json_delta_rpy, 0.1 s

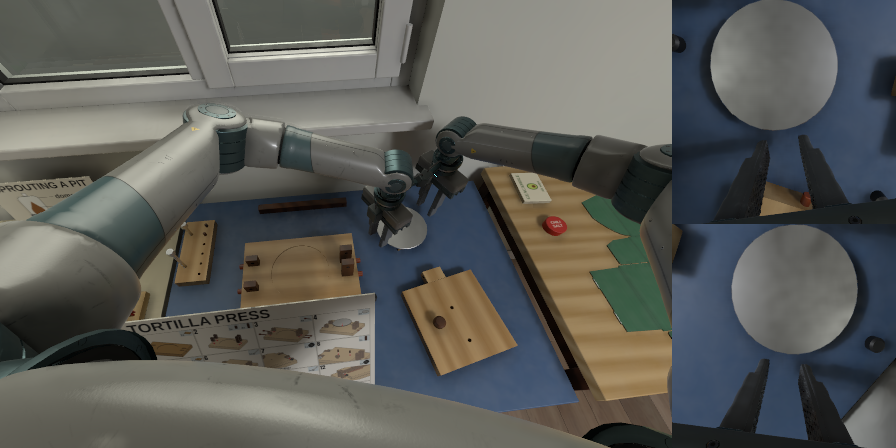R 667 -171 47, 0 0 -100, 72 69 0, 36. L 542 -38 46, 0 1 -100, -72 -69 -1, 36. Base. Head 9 57. Camera 126 10 737, 53 9 -84, 16 -99 0

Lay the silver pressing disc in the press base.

{"right": {"position": {"x": -0.3, "y": 0.7, "z": -4.7}}, "left": {"position": {"x": 0.1, "y": -0.4, "z": -5.2}}}
